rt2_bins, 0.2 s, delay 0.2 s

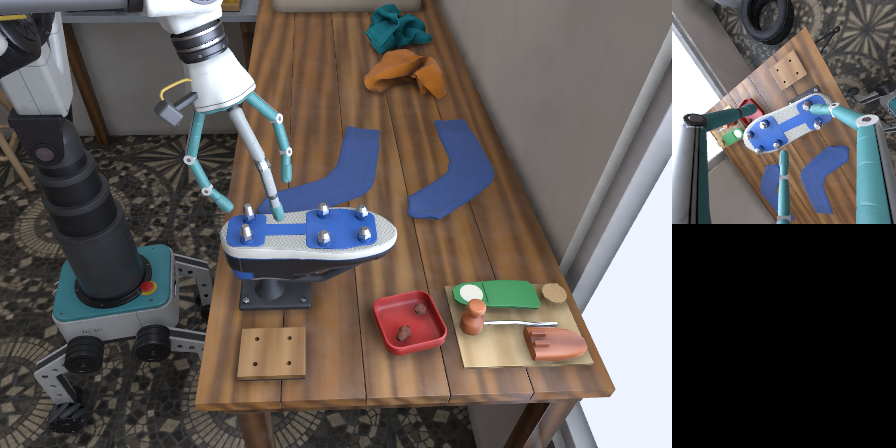R 403 -462 237, 23 -19 -96, -27 93 -24, 92, tips 0 -53 200, 45 26 200, -45 26 200. Base. Camera 384 -1011 710, 16 70 -70, 98 -21 1

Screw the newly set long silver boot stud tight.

0 137 126 135 97 124 159 80 128 128 128 128 128 128 128 128 128 128 128 128
